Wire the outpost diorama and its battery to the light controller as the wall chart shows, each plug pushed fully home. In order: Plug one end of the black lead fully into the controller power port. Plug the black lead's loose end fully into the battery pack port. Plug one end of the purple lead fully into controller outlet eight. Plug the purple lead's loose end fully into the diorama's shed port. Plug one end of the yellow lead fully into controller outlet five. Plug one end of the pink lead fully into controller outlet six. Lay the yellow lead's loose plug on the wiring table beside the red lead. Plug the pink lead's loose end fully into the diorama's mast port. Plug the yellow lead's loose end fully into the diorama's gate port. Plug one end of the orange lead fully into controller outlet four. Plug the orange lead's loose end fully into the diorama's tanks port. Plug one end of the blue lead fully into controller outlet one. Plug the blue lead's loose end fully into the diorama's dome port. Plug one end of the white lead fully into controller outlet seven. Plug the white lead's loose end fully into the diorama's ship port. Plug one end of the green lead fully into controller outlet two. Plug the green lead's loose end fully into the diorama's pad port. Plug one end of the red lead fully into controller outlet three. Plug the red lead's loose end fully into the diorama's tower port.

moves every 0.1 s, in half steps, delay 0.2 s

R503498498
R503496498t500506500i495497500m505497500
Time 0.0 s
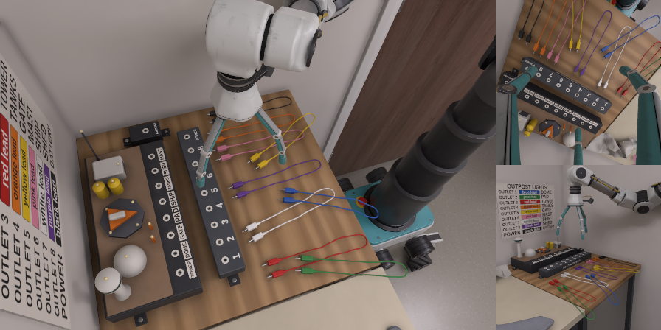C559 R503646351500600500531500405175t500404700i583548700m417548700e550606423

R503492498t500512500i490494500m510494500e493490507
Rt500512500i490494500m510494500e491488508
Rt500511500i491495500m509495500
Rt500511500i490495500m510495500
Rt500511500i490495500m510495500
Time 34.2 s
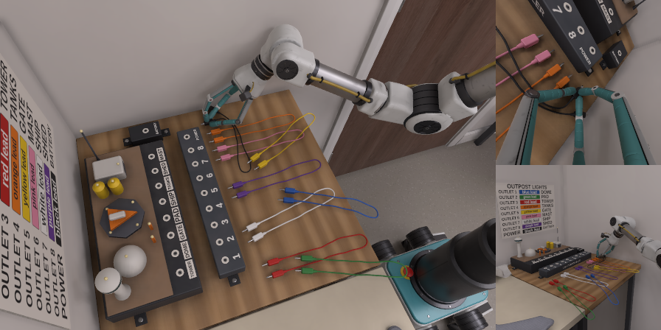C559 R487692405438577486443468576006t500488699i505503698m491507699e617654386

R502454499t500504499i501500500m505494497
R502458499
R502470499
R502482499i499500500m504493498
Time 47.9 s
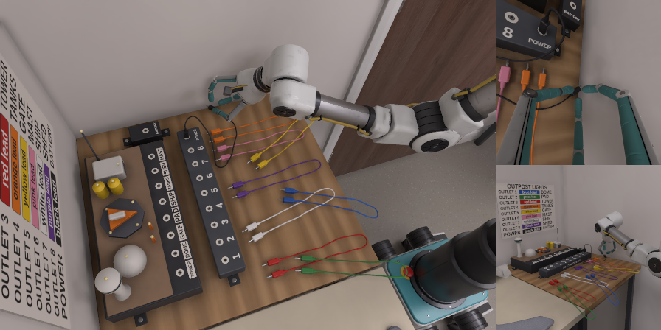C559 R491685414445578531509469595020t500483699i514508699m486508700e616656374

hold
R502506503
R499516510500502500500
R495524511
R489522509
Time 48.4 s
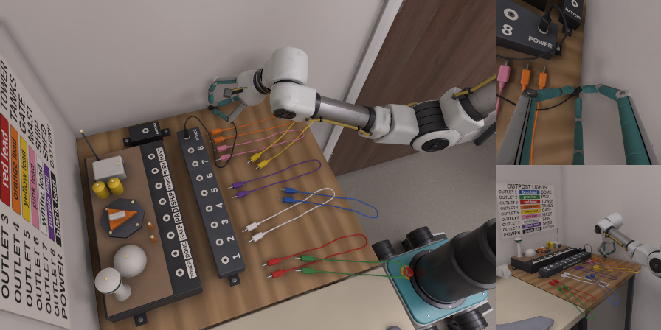C559 R491687414445578531509469595020t500483699i514508699m486508700e617656375

R490516507
R493508504
hold
hold
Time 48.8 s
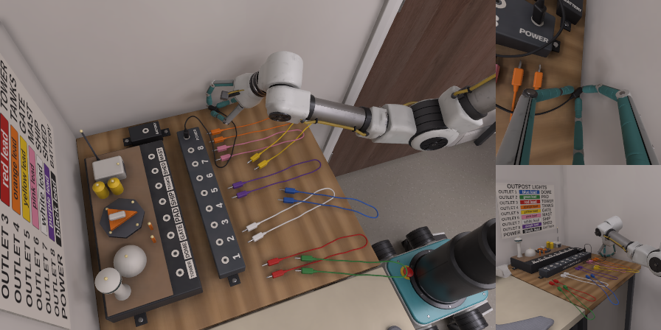C559 R490692417446578532510469594020t500483699i514508699m486508700e616655376

hold
Rt500504501i496498500m504497500
hold
Rt500504500i496498500m504497500
Rt500500499i496498500m500499500
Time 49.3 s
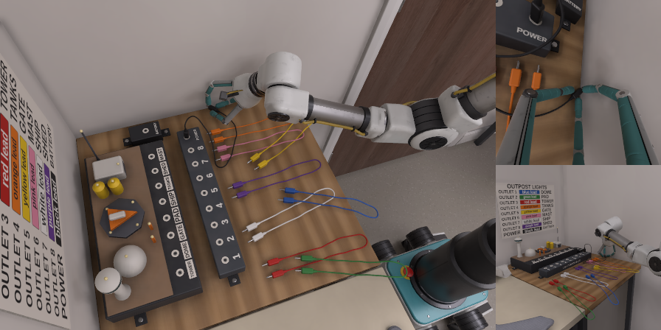C559 R489692417445578531510469595018t500485699i514507699m487508700e616655376

Ri496498500
Ri496498500
Rt500499501i499500500m501499500
Rt500504499i495497498m507496498
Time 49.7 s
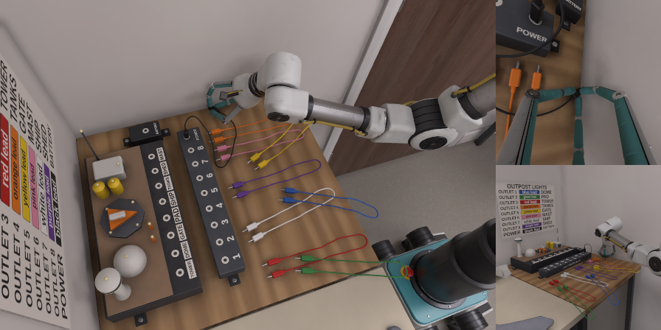C559 R489692417446578531510469594011t500487699i509505699m489507700e616655376

Rt500507498i491495496m510494496
Ri490495496m510494496
R503494498t500508498i489494496m510493496
R503488498i490495497
R503476498i492495497
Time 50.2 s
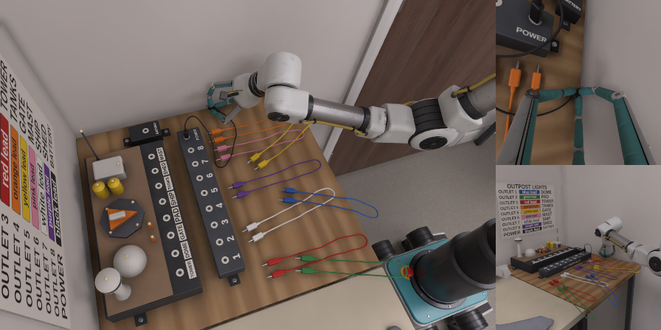C559 R489692417445578532510469594008t500488699i507504699m491506699e616655376

R502460499m510492495
R502454499t500505498i500499500m507493497
R502458499i501500500
R502470499
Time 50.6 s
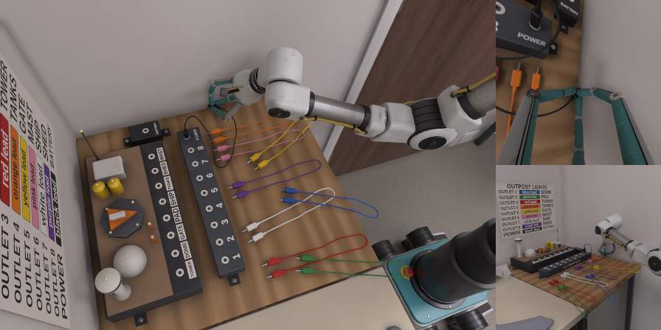C559 R489688417445578531510469594005t500488699i503502698m491506699e615655376

R502482499i499500500m506492497
hold
hold
hold
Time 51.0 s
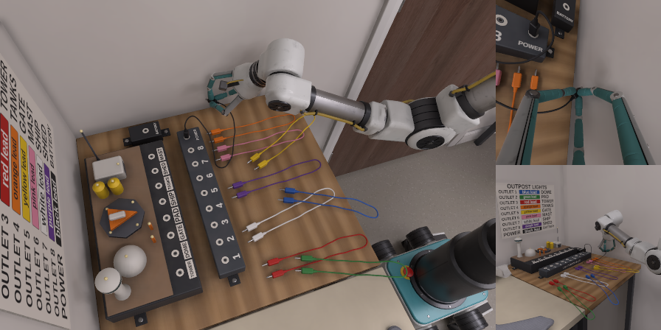C559 R489683417446578531510469594006t500488699i504502698m491506699e614654375

R502476496502500499500t500508498i497498499m509490496
R503454493502498499500t500508497i496498498m509489495
R500418486507492496500e472484512
R494394477513480491500t500509497i497499499e458476520
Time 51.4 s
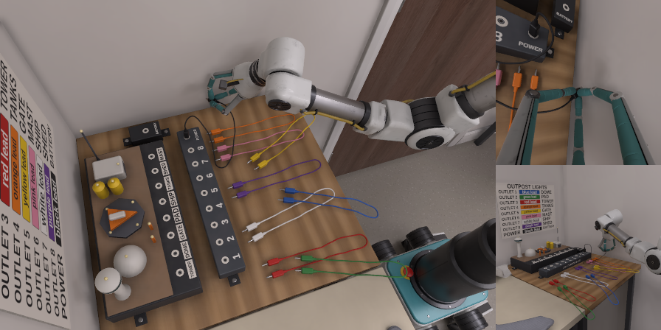C559 R489683417446578532510469594005t500488699i504502698m491506699e613654375

R482388469527462482500e447464535
R471402464537444473500
R460436462549426465500
R453468462556414461500i498499500m510488495
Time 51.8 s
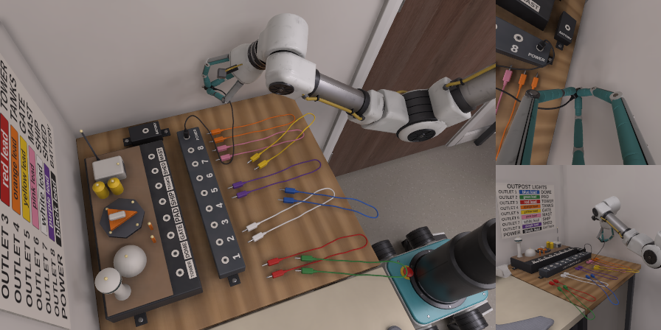C559 R487664412446578532492458590005t500488699i503502698m491506699e607651378

R449488459558408457500
R446494462558406457500t500510496m511488494
R445496464558404457500t500511496i496498498m512487493
R445496467556402458500t499513496i495497498m514486493
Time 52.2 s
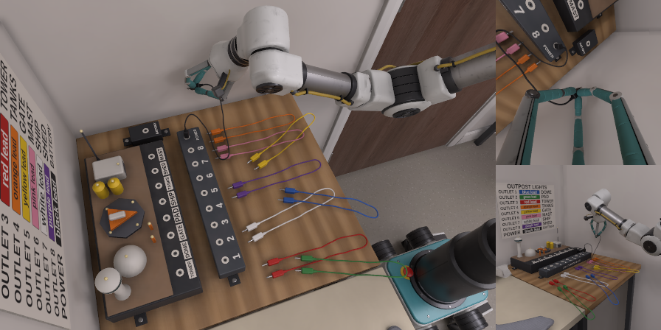C559 R479659406449580532446441560005t500488699i503502698m491505699e598642388

R445496472555402456500t499513495i494497497m514485492
R442494474553400457500t499512496i495497498m513485493
R442494474553400457500
R443494476552400458500
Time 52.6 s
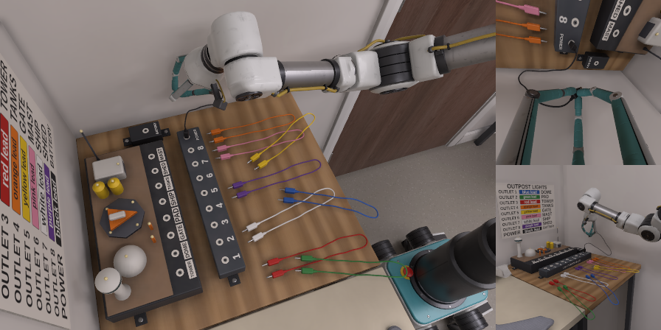C559 R468659400453582532412455487004t500488698i503501698m491505699e588630394

R443496473552400458500
R445494474550400460500
R449494474545408463500t499512496i497498499
R457496478539418469500
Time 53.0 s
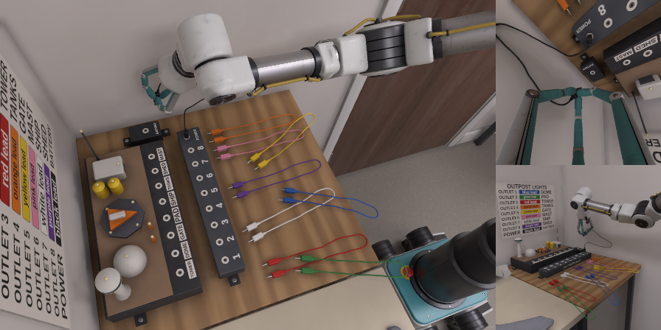C559 R458659396456584531427487432004t500488698i503501698m491505699e578617393

R469516482529438476500
R479542490521458484500
R491570494512476492500t499510497i499499500m511487494
R498586497t499508497i500499500m509489495
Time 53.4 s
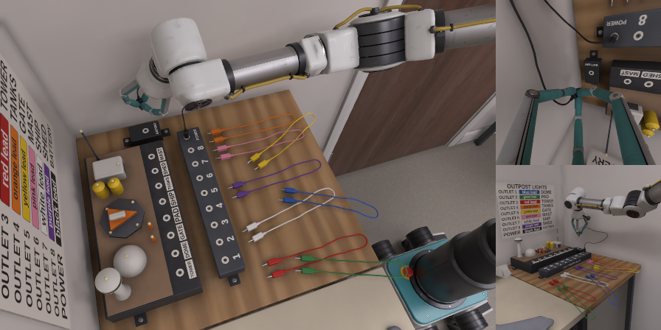C559 R449661392459586530474521406004t500488698i503501698m491505699e570606386

R504582499t499508497
R504562499t499510497m511488495
R506532498t499510497i499500500
R506510498500500500500
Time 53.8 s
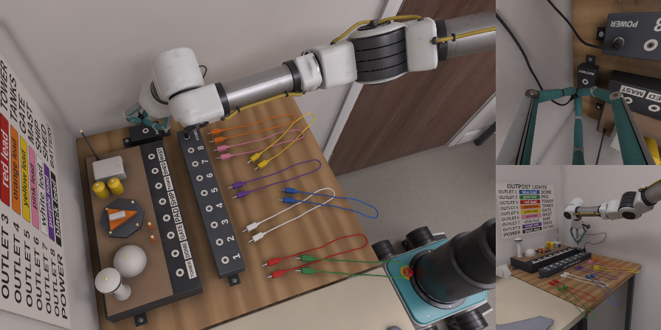C559 R447676391458586530482525405005t500488699i504501698m491505699e569607380

hold
hold
hold
hold
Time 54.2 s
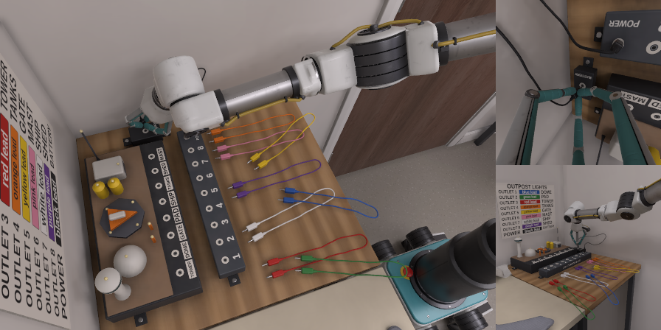C559 R447679391458586530482525405005t500488699i504502698m491505700e569608377

hold
R508494497
R511494498
hold
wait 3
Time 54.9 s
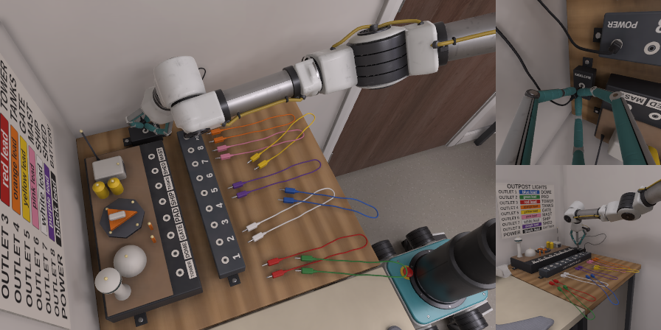C559 R448679391458586530482525405005t500488699i504502698m491505700e570608378

R503500498503500505500t499510496i499499499m512488493
R502504496508500509500t499511496i498499499m512487493
R505508497t499511496
R505508497t499511496
R506506498
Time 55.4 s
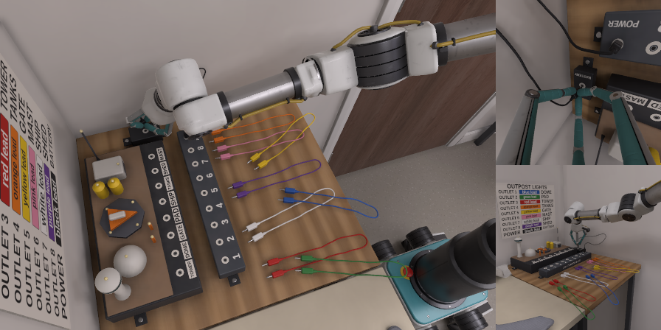C559 R447680391457584532481526405005t500488698i504502698m491506699e570610379

R506506498
R506506501500494500500
R506506501500486500500
R509506503500476500500t499512496i497498499m514485492
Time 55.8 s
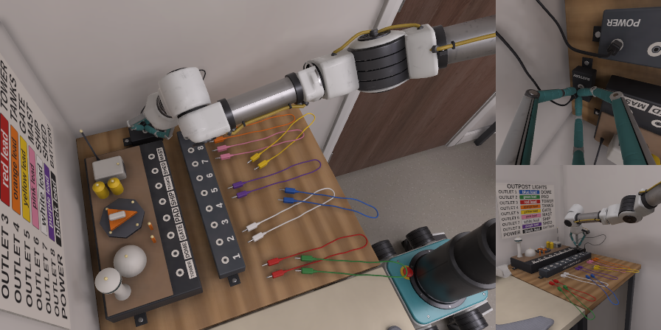C559 R447681391455583533481528406005t500488698i504502698m491506699e571611378

R511508505500468500500t499514495i496497498m516484491
R510506508500464500500t499514495i494496498m517483490
R509506506498462501500t499514495m516483491
R509506506497464499500t499514495
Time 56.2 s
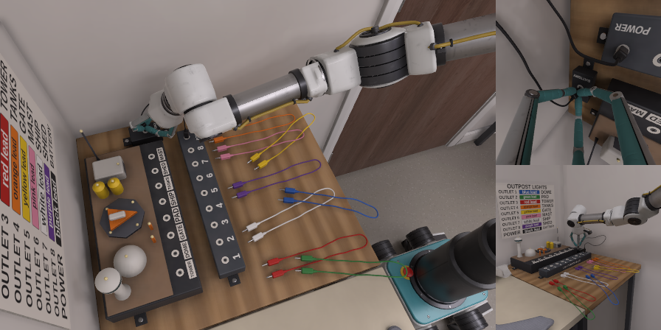C559 R447682391452583529490528405004t500488698i503501698m491506699e574614385

R506506506499468498500t499514495i495498498
Rt500513496i487493494m518490493
R503504501500490500500
hold
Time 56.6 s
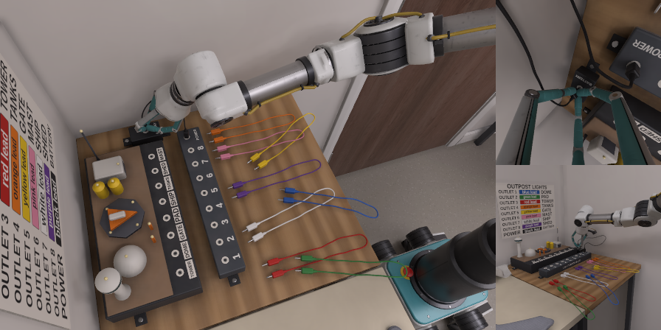C559 R448682392446583518511528405004t500488698i503501698m491505699e578616395

hold
hold
R503504498500506500500
R502504496500514500500
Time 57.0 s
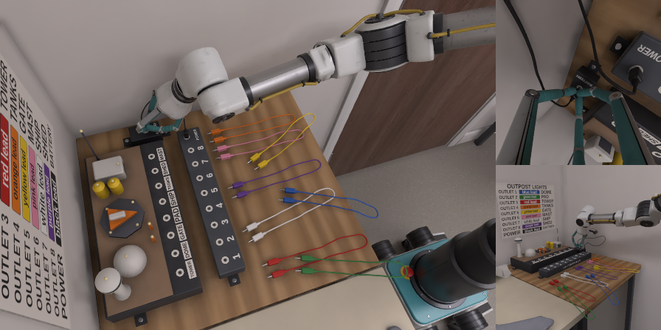C559 R448683392445582514517528406003t500489698i502501697m492506699e578616397

R501504494499528498500
R499506491499540498500
R498506489502550499500
R498506489502550499500
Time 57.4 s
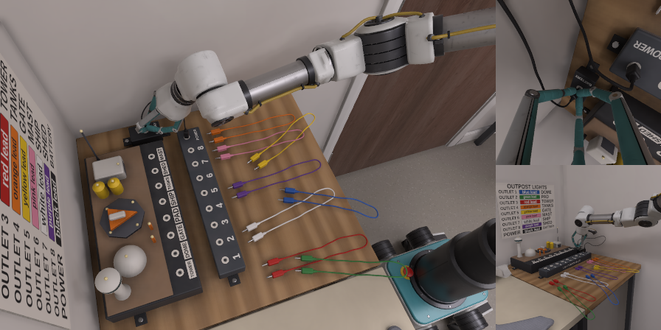C559 R448683392446583518510527404003t500489698i502501697m492507699e577616394

R500504493502536499500
hold
hold
R504502502500502500500
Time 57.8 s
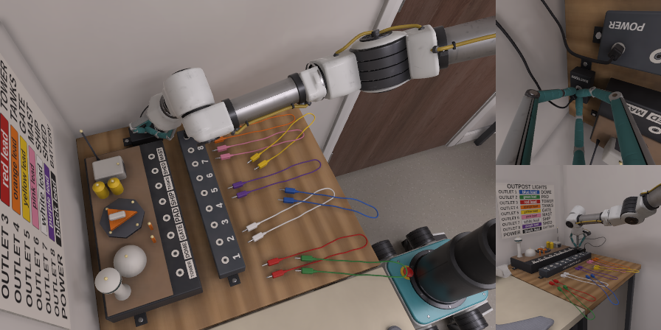C559 R448683391454583532484527405002t500489698i501500697m492507699e572612378

hold
hold
hold
hold
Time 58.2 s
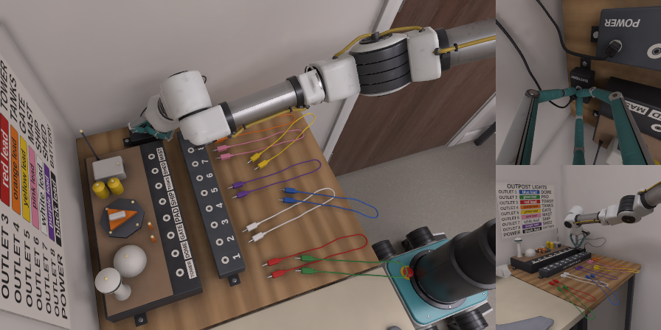C559 R447683391455583533481528406002t500489698i501500697m492507699e571611376

hold
hold
R504500499t500509497i492496496m512491495
R506496498t500503499i498499499m503497499
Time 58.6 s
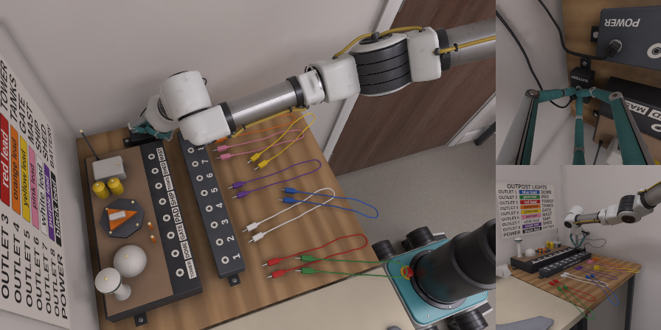C559 R447683391455583533481528406002t500489698i501500697m492507699e571611376

Rt500499500i501500500m499500500
R506494498t500498500i501501500m499501500
R503488501500498500500t500498500i502501500m499501500
R502478503500494500500t500498500i502501500m499501500
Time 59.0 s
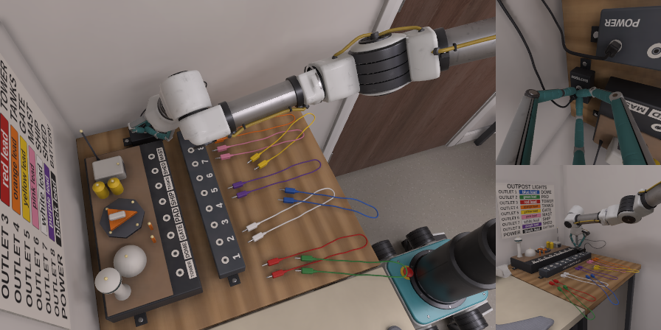C559 R447683391455583533481528406004t500488698i501501697m491507700e571611377

R503472505500492500500
R504472507500492500500
R505480504t500501500
Rt500503500
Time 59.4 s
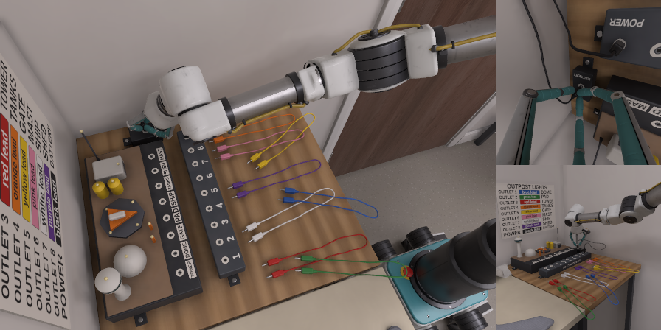C559 R447681391455583532483528405008t500485698i503502697m490509700e572612380

Rt500502500i503501501m498500500
Rt500499501i503502503m502496500
Rt500502501i501501503m504495500
Ri499500502m504496500
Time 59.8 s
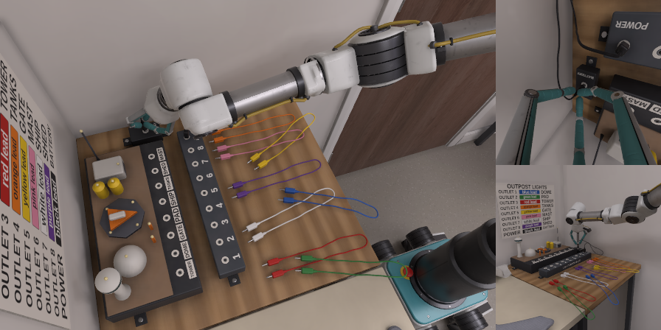C559 R447679392454583531486528405008t500487698i504502697m489509700e572612382

Rt500504500i496498500m505497500
Rt500505500i496498500m505497500
Rm501499499
Rt500501500i497499499m503498499
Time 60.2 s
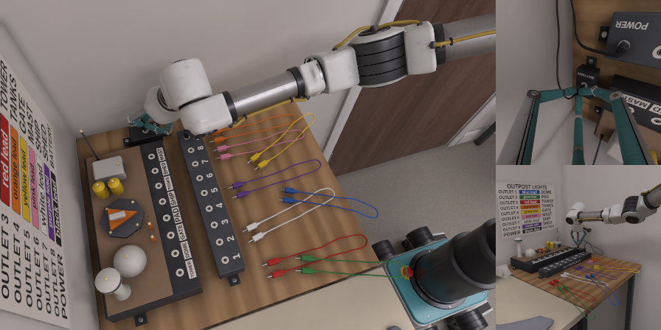C559 R447679392454583531486528405004t500489699i505503700m493504700e572612382

Rt500505498i491495496m509495496
R503498498t500505497i491494495m510495496
R503502498i492495496
R506508498
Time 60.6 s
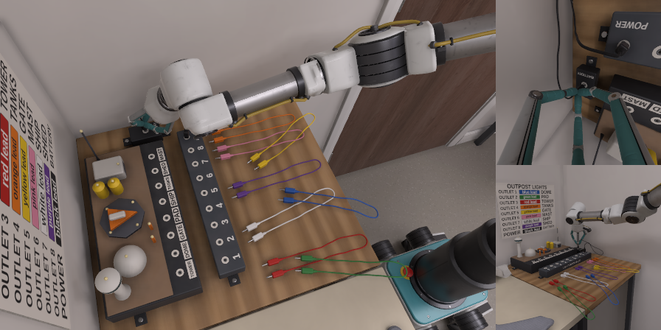C559 R447679392454583531486528405000t500492700i503502700m494503700e572612382

R508512497
R511516498
R512518497
R512522497
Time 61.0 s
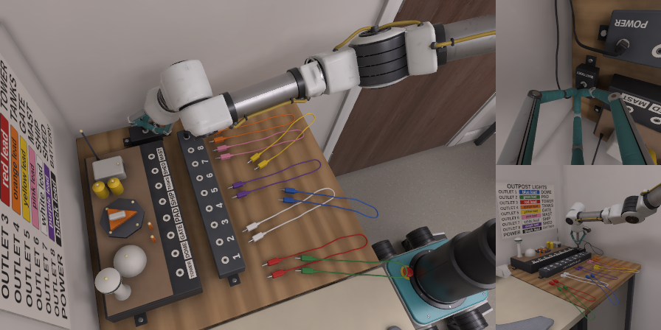C559 R447679391453583531486527405000t500492698i501501699m494501699e572612382

R511524498
R509526499
hold
hold
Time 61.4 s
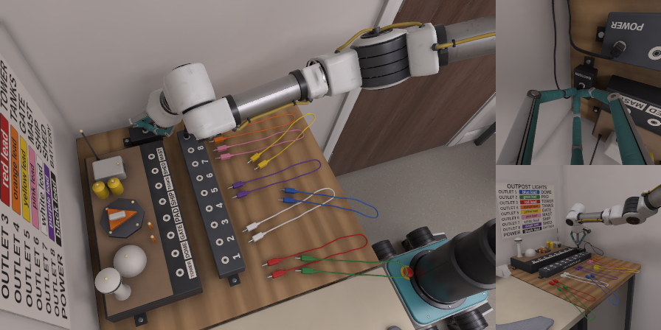C559 R448680391453582531485528405000t500491698i500501698m493500699e573613382

R508518502
hold
hold
R506506501
